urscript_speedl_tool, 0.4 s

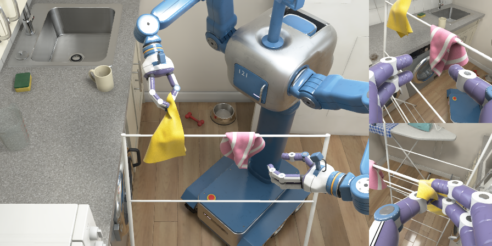R -46 853 813, 28 53 -80, -92 -9 -39, 0, tips 0 -2 145, 12 9 143, -12 6 149. L 256 895 630, -69 37 62, 68 2 74, 46, tips 0 32 146, 12 -31 147, -12 -31 147. Camera 1304, 0 76 66, 100 0 0

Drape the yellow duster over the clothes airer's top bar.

speedl(in_tool([-0.118, -0.042, 0.018, 0.11, -0.06, 0.10]), a=5) # right
rq_move(255) # right
set_thumb([0.000, -0.023, 0.023]) # right
set_index([0.000, 0.020, 0.013]) # right
set_middle([0.000, 0.020, 0.017]) # right
speedl(in_tool([0.000, 0.000, 0.000, 0.00, 0.00, 0.00]), a=5) # left
rq_move(164) # left
set_thumb([0.000, 0.000, 0.000]) # left
set_index([0.000, 0.000, 0.000]) # left
set_middle([0.000, 0.000, 0.000]) # left
